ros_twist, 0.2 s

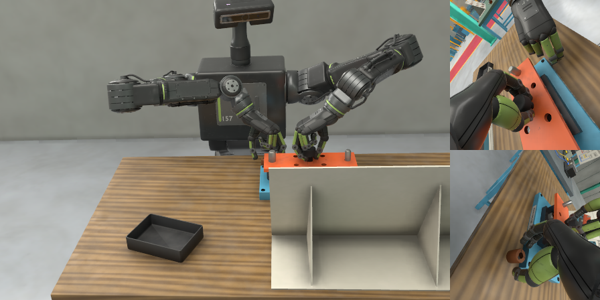R 310 79 40, 23 -4 -97, 15 99 0, 45, tips 15 17 124, 24 77 125, 6 77 126, -10 40 66, -22 39 60. L 412 200 93, 11 -2 -99, 1 100 -2, 13, tips 16 -32 123, 24 -60 125, 5 -59 125, -10 -43 56, -22 -41 51. Base. Camera 1757 111 780, -89 -9 -44, -7 100 -6

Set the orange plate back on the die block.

right_twist: {linear: {x: -0.002, y: -0.003, z: -0.034}, angular: {x: 0.00, y: 0.00, z: 0.00}}
right_gripper: {position: 0.046}
right_thumb: {thumb_x: 0.000, thumb_y: 0.000, thumb_z: 0.000}
right_index: {index_x: 0.000, index_y: 0.000, index_z: 0.000}
right_middle: {middle_x: 0.000, middle_y: 0.000, middle_z: 0.000}
right_ring: {ring_x: 0.000, ring_y: 0.000, ring_z: 0.000}
right_little: {little_x: 0.000, little_y: 0.000, little_z: 0.000}
left_twist: {linear: {x: 0.000, y: 0.000, z: 0.000}, angular: {x: 0.00, y: 0.00, z: 0.00}}
left_gripper: {position: 0.000}
left_thumb: {thumb_x: 0.000, thumb_y: 0.000, thumb_z: 0.000}
left_index: {index_x: 0.000, index_y: 0.000, index_z: 0.000}
left_middle: {middle_x: 0.000, middle_y: 0.000, middle_z: 0.000}
left_ring: {ring_x: 0.000, ring_y: 0.000, ring_z: 0.000}
left_little: {little_x: 0.000, little_y: 0.000, little_z: 0.000}
cmd_vel: {linear: {x: 0.000, y: 0.000}, angular: {z: 0.00}}
